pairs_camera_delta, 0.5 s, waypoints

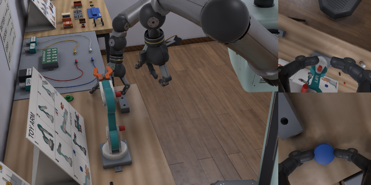R -114 7 1636, -10 96 28, -98 -14 12, 31, tips 0 -26 129, 23 95 136, 0 23 130, -23 95 136. L 63 -39 1195, 11 76 64, 49 52 -71, 18, tips 0 19 129, 23 -103 129, 0 -17 131, -23 -100 131. Base. Camera 876, -4 -85 -53

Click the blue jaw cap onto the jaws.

R: position x=-5 y=-43 z=-49 rotation rx=-0.1 ry=+0.0 rz=+0.1 grip=-15 thumb thumb_x=+0 thumb_y=+19 thumb_z=-10 index index_x=+0 index_y=-10 index_z=+6 middle middle_x=+0 middle_y=-26 middle_z=-15 ring ring_x=+0 ring_y=-9 ring_z=+6 | L: position x=+0 y=+0 z=+0 rotation rx=+0.1 ry=+0.0 rz=+0.0 grip=+1 thumb thumb_x=+0 thumb_y=+1 thumb_z=+0 index index_x=+0 index_y=+0 index_z=+0 middle middle_x=+0 middle_y=+0 middle_z=+0 ring ring_x=+0 ring_y=-3 ring_z=-3 | base forward=+0 left=+0 turn_left=+0.0
